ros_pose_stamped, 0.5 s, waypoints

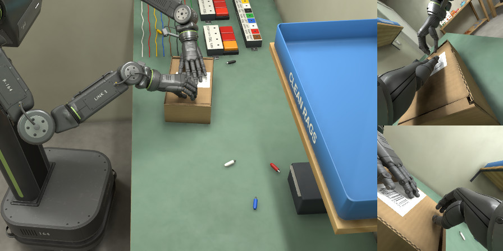R 611 -108 953, 46 14 -88, 88 10 47, 15, tips 13 28 103, 18 56 105, 4 55 105, -11 56 102, -23 58 92. L 601 37 907, 7 -24 -97, -23 94 -25, 24, tips 47 -87 62, 22 -119 83, 1 -129 86, -16 -120 83, -34 -105 70. Base. Camera 708 -1077 1835, -7 69 -72, 100 9 0
right_pose: {position: {x: 0.6113, y: -0.1083, z: 0.9532}, orientation: {x: 0.637, y: 0.730, z: 0.210, w: 0.130}}
right_gripper: {position: 0.0146}
right_thumb: {thumb_x: 0.0133, thumb_y: 0.0283, thumb_z: 0.1034}
right_index: {index_x: 0.0176, index_y: 0.0556, index_z: 0.1054}
right_middle: {middle_x: 0.0037, middle_y: 0.0554, middle_z: 0.1054}
right_ring: {ring_x: -0.0105, ring_y: 0.0560, ring_z: 0.1021}
right_little: {little_x: -0.0231, little_y: 0.0577, little_z: 0.0919}
left_pose: {position: {x: 0.6013, y: 0.0370, z: 0.9068}, orientation: {x: -0.121, y: 0.985, z: -0.123, w: 0.020}}
left_gripper: {position: 0.0239}
left_thumb: {thumb_x: 0.0469, thumb_y: -0.0873, thumb_z: 0.0622}
left_index: {index_x: 0.0215, index_y: -0.1187, index_z: 0.0827}
left_middle: {middle_x: 0.0013, middle_y: -0.1289, middle_z: 0.0858}
left_ring: {ring_x: -0.0158, ring_y: -0.1202, ring_z: 0.0831}
left_little: {little_x: -0.0337, little_y: -0.1046, little_z: 0.0702}
base: {forward: 0.0000, left: 0.0000, turn_left: 0.000}

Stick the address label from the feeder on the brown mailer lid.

right_pose: {position: {x: 0.6126, y: -0.1084, z: 0.9466}, orientation: {x: 0.639, y: 0.729, z: 0.209, w: 0.129}}
right_gripper: {position: 0.0330}
right_thumb: {thumb_x: 0.0113, thumb_y: 0.0101, thumb_z: 0.1056}
right_index: {index_x: 0.0175, index_y: 0.0551, index_z: 0.1056}
right_middle: {middle_x: 0.0037, middle_y: 0.0548, middle_z: 0.1055}
right_ring: {ring_x: -0.0105, ring_y: 0.0564, ring_z: 0.1024}
right_little: {little_x: -0.0226, little_y: 0.0573, little_z: 0.0919}
left_pose: {position: {x: 0.5454, y: 0.0419, z: 0.9040}, orientation: {x: -0.117, y: 0.989, z: -0.094, w: 0.013}}
left_gripper: {position: 0.0077}
left_index: {index_x: 0.0225, index_y: -0.1157, index_z: 0.0857}
left_middle: {middle_x: 0.0074, middle_y: -0.1197, middle_z: 0.0939}
left_ring: {ring_x: -0.0132, ring_y: -0.1170, ring_z: 0.0875}
left_little: {little_x: -0.0341, little_y: -0.1042, little_z: 0.0704}
